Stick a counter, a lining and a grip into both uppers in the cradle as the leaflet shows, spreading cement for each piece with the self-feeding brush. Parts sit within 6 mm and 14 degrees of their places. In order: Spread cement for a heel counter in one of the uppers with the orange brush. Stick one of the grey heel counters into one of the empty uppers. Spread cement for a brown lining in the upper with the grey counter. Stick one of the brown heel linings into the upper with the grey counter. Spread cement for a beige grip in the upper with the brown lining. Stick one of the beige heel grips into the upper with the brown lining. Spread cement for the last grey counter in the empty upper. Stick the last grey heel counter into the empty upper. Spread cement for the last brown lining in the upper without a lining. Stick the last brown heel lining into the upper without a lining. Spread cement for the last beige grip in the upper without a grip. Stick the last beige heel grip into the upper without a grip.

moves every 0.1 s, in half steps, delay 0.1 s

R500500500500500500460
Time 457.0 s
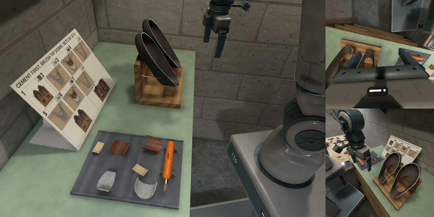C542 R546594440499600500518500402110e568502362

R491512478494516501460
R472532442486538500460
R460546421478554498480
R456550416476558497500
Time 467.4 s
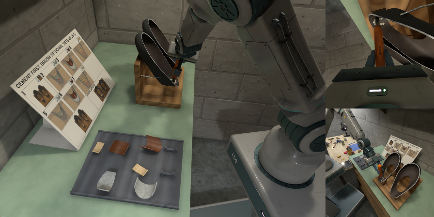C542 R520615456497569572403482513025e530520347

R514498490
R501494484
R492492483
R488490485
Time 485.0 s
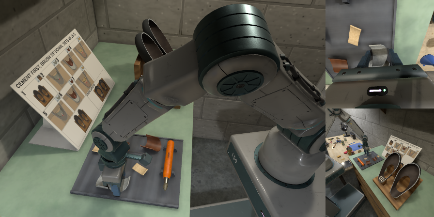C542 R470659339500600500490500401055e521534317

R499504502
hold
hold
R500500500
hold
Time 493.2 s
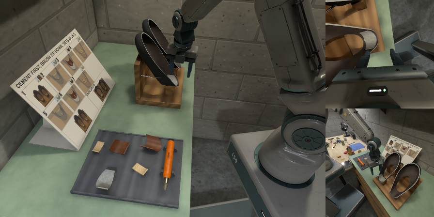C542 R520624441502600508592502461060e547513373

R487484423479576503500
R487486423479576499500
R487492419479574496500
R487498416478574493500
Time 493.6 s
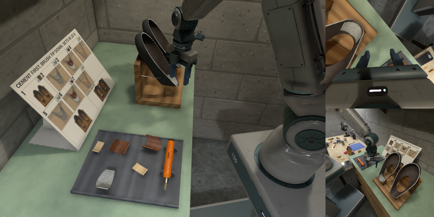C542 R517621425500600492557494418060e548510366

R488506414478574491500e492500471
R488512422477574488500e485504474
R490514430478574486500e483506482
R491514435477572483500
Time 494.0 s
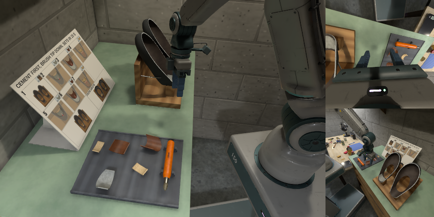C542 R514623407498597476505477403060e546511361

R490516437477572481500
R491522435476570478500
R491524435475570475500
R492526434475568472500
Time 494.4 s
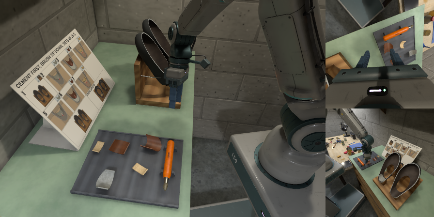C542 R513626395496593464458465416060e542512359

R491528431476566471500
R491530431475566468500
R491530431475566465500e459528486
R491532431474564462500
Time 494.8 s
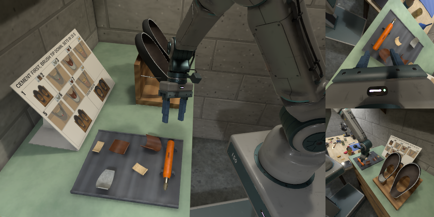C542 R510633379493585448413469461060e534517356

R491532431473560460500
R493526439477552465500
R494520456482538472500
R496512472488524481500
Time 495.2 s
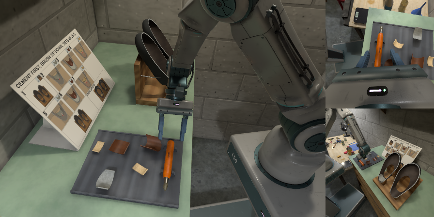C542 R509639366492577437401490500060e528522354

R498506485495512490500
R500502493498506496500
R499502497498502499500
R500500500
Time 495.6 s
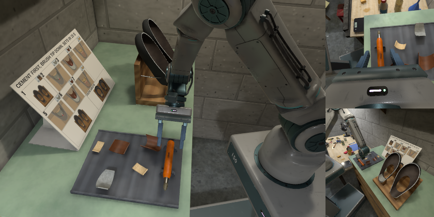C542 R508640362491575434401500512060e525524354

R500500500
hold
hold
hold
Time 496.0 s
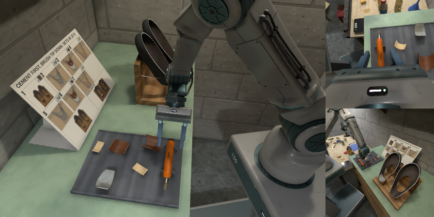C542 R508640362492574434401500513060e525524354

R502530501500500500495
R502560504
R501568506500500500495
R501556503e462546512
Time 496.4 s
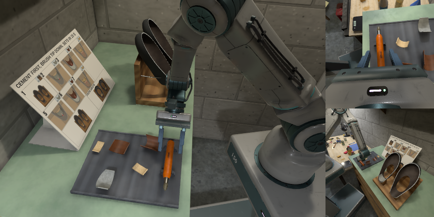C542 R508649362492574433401500512050e521529356

R503542499500500500496
R501532498
R500520500
R502510501
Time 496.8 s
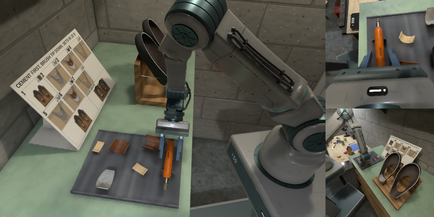C542 R509657362492574433401500512046e514537359

hold
hold
hold
R500500500500500500460
R500500500500500500460
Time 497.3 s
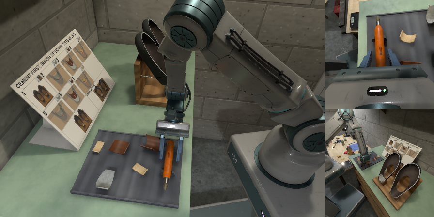C542 R509658363492574433401500512046e514538359

R500500500500500500475
hold
R500478504
R500436512503500499500
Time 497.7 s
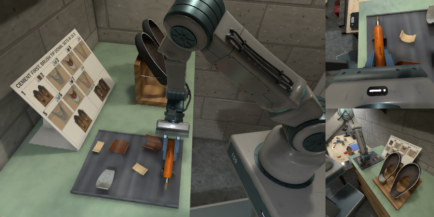C542 R509658363492574433401500512025e515537359

R502412530513500499500
R508416555530502498500
R509428576543504496500
R508434588548504495500e565440449
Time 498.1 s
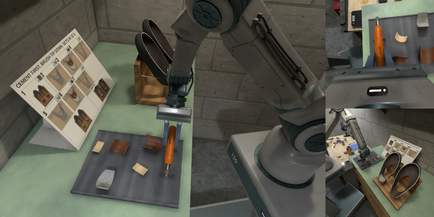C542 R509643369492581442401499513025e525524354

R508436592548502495500e559452452
R510436594547502497500e557460458
R510436596547504497500
R511438599549504498500
